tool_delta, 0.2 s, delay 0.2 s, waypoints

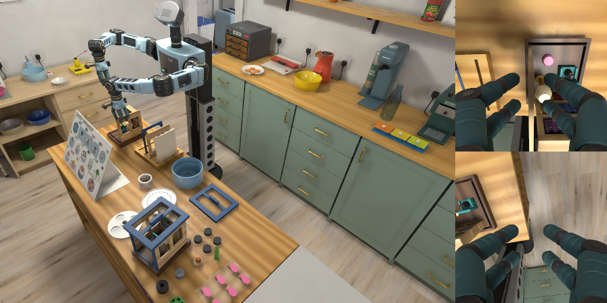R -732 817 1652, 0 100 1, -55 -1 83, 27, tips 19 -22 131, 19 22 131, -19 21 131, -19 -21 131. L -575 919 1392, 0 100 2, -71 -1 70, 26, tips 19 22 131, 19 -21 131, -19 -21 131, -19 22 131. Base. Camera 1100, 2 63 77, 100 -4 0

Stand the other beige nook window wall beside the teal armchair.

R500499500500500500501t500500500i500501500m500500500r500500500 L499500467500501500502t500500500i500498500m500498500r500501500 B500500500
